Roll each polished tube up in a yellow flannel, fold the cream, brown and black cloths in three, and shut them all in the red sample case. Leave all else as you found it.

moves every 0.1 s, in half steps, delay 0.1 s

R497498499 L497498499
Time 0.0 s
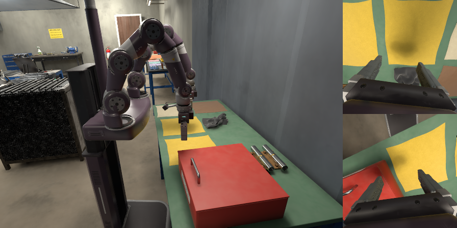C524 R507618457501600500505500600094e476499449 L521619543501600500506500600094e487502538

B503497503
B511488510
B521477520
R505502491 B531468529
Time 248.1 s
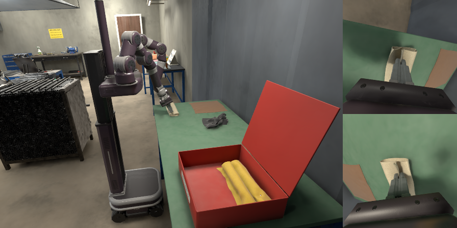C524 R491652611542591506410542488003e449540579 L485652654541591511590458512002e472532651

hold
hold
L497498499
hold
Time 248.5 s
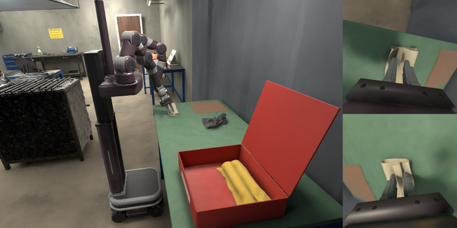C524 R491652611542591505410542488021e449540579 L485652654541591511590458512020e472532651

hold
hold
R493492499 L492492497
R486486497 L488486496
R481482497 L485482495
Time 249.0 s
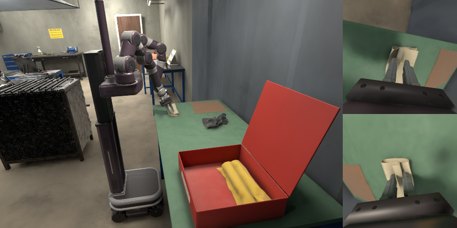C524 R491651611542591505410542488021e449539579 L484651654541591511590458512020e472531651

R481482495 L483482496
R481482495501500502500 L481482497501500502500
R479484496500500504500 L479482496500500504500
R477484496499500507500 L476482494499500507500
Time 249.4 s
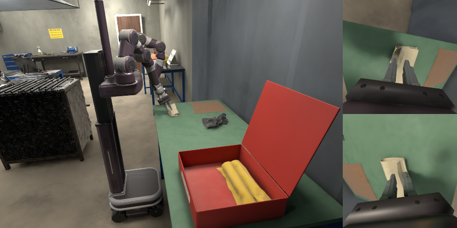C524 R487648611541591506410541488021e446535578 L481647654540591511590459512020e470528651

R476484494499500507500 L477484496499500507500
R485488495e506476515 L486490497e495490504
hold
hold
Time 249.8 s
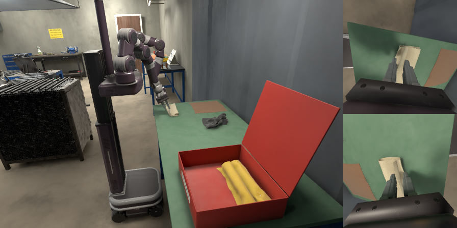C524 R483645610538592505408538488021e446530579 L478645653537592510592462512020e469524652

L499498498
hold
hold
R499494496502512506528 L500494500495490504528
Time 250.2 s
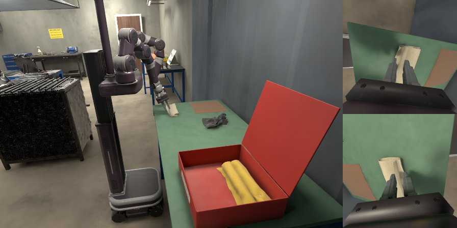C524 R483645610537593505408538488021e447530580 L478645653537592510592462512020e469524652

R502490495506524510500 L501490502490478508500
R503488492507528512500 L503488503488472509500
R505488491507528512500 L503488503489472511500
R503488492508528514500 L501488504489472511500
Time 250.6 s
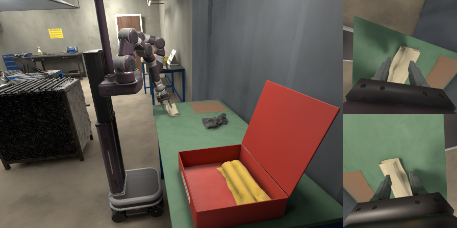C524 R484643609532595503405531504049e449527581 L478643654531595509590468529048e469521652

R503488492508530514500 L503486503488472509500
R501488493507528512500 L503486503488472509500
R504488494504528511500 L501488504488472509500
R506494493504530511500 L504494505490470508500
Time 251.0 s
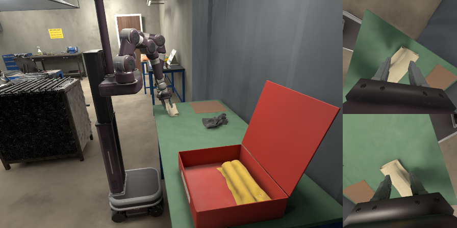C524 R485641608523597503406522525049e455522583 L479641655523597506584478549048e469516652

R510498492504532509500 L507498506493468509500
R510500492504532509500 L509500505495468509500
R510500492504534509500 L510498504494468507500
R510500492504534509500 L509500505494468507500
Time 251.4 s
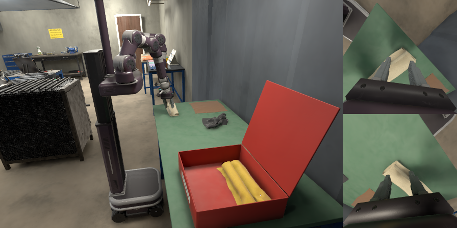C524 R487641607516599501413514547049e460520585 L481641657516599505572486568048e470515653

R510500494503532507500 L509500507494466507500
R510500494503532507500 L509500507495466509500
R512500493504532509500 L510498504495468509500
R512500491504532509500 L510500504494468507500
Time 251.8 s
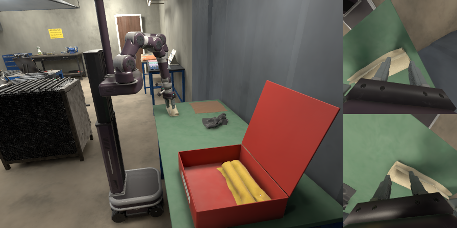C524 R490641606510599500426507567049e466520586 L483641658509600503553493584048e472515654

R510500494503534507500 L509500505496468506500
R509504494502534506500 L506504504496466506500
R507508495501534504500 L505506502497466503500
R506510493500536504500e519510503 L505510502499464503500e507506501
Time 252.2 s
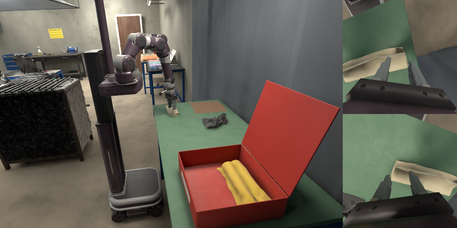C524 R493642605505600501445502583049e470520586 L485642660504600501531498595048e474516655

R506510493500536504500 L505510502499464503500
R505510491501536504500 L507510501499464503500
R506510493501534502500e507506497 L504510500499466503500e497516499
R506510493501534502500e507506501 L504510500499466503500e497516499
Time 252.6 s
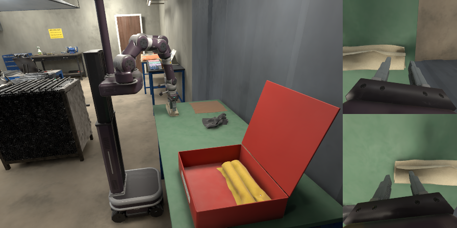C524 R494645604502600500468500595049e473523586 L487645660502600501506499600048e475518655

R504510494499534503500e507506501 L504508500499468503500e500514500
R503504497501522502500 L503502501501478502500
R501502497
L499498498
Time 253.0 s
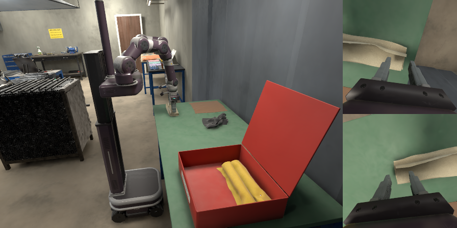C524 R495646603500600500487500599049e475525586 L488646661500600500486500599048e475521655

hold
R498500501 L499500496
R499504513 L502504484
R498510527 L506508472
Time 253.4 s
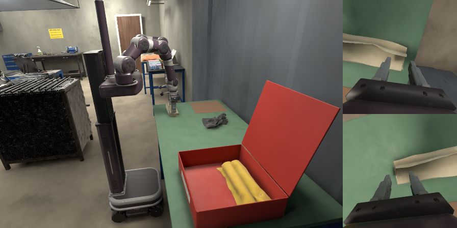C524 R495647604500600500487500599049e476525586 L488646661500600500487500599048e475521655

R499512535 L506510467
R498512533 L505512470
R495516519 L500518478
R489520504 L491520488
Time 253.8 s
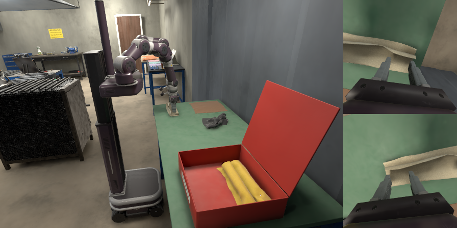C524 R495650611500600500487500599049e474529589 L490649655500600500487500599048e477523650

R483516496 L484514493
R483504496 L481504495
R481500497e496498500 L479498496e509498505
R479500496e489500500 L480498497500500500500e511498506
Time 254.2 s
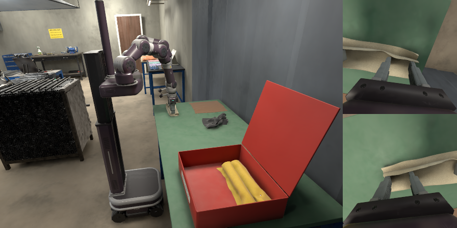C524 R493652611500600500487500599049e473531591 L487652654500600500487500599048e477526650

R479500496 L481500497
R480500493 L481502497
R483500494 L481500497
R485504495 L483502496
